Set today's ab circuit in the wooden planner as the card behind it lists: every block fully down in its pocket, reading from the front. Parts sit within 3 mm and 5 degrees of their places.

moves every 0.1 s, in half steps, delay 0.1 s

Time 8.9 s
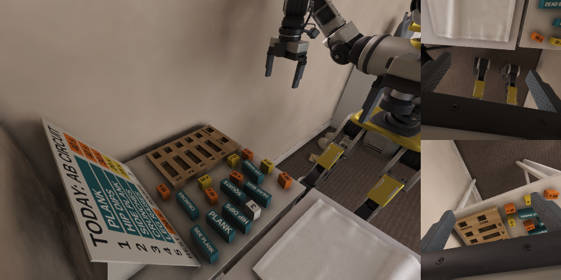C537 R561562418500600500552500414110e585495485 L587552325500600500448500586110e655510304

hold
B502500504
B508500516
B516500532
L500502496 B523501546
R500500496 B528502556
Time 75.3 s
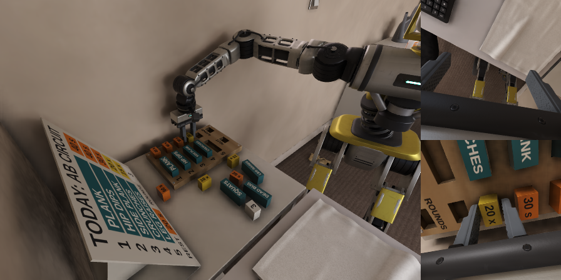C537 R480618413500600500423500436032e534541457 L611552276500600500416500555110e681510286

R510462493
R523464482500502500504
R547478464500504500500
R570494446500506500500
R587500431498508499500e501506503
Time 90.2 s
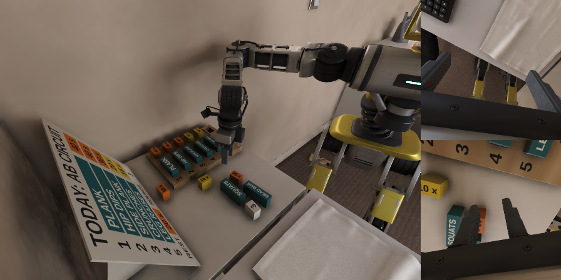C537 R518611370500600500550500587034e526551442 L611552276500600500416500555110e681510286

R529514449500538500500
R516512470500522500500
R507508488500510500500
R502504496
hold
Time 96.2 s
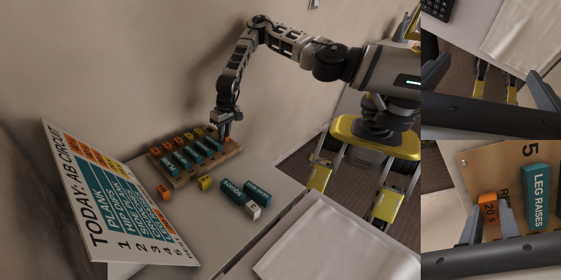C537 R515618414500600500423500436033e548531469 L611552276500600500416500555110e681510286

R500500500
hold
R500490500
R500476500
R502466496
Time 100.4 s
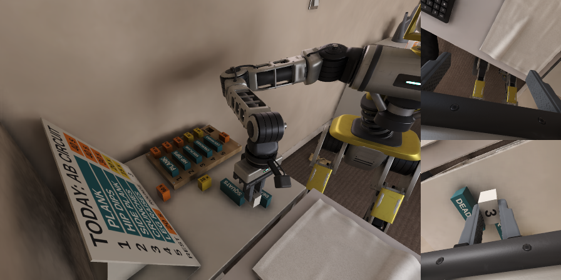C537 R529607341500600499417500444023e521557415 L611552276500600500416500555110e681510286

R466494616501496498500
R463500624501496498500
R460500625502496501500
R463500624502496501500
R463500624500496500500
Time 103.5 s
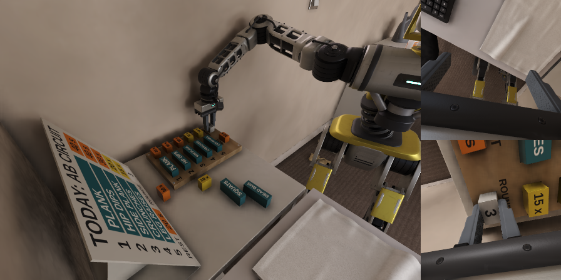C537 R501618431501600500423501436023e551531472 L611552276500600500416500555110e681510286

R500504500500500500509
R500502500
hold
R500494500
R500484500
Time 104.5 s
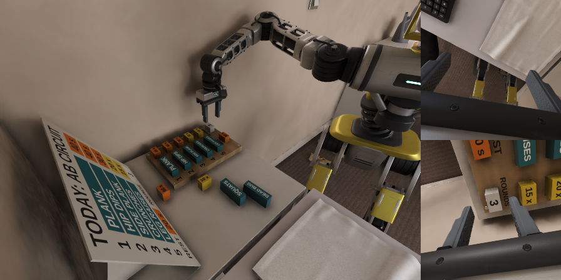C537 R506601428500600500423500436070e557528475 L611552276500600500416500555110e681510286

R561438457e522488510
R554460462e515494506
R536482472
R520496485
hold
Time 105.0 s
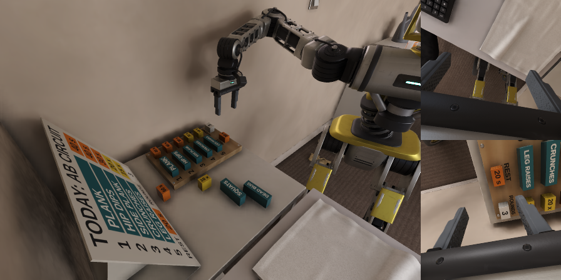C537 R517591419500600500423501436070e560526476 L611552276500600500416500555110e681510286

R503500499
hold
hold
hold
hold
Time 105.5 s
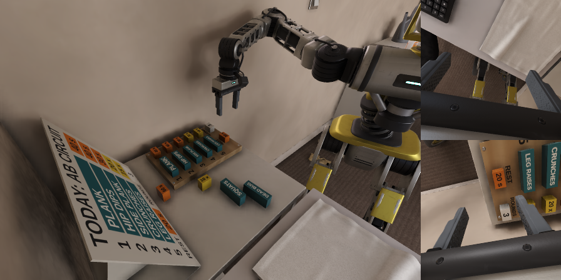C537 R518591419501600500423501436070e560526476 L611552276500600500416500555110e681510286

hold
hold
hold
hold
hold
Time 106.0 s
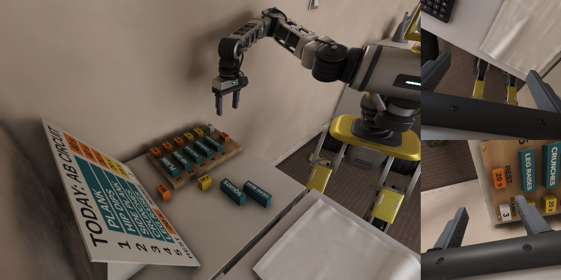C537 R518591419501600500423501436070e560526476 L611552276500600500416500555110e681510286

done
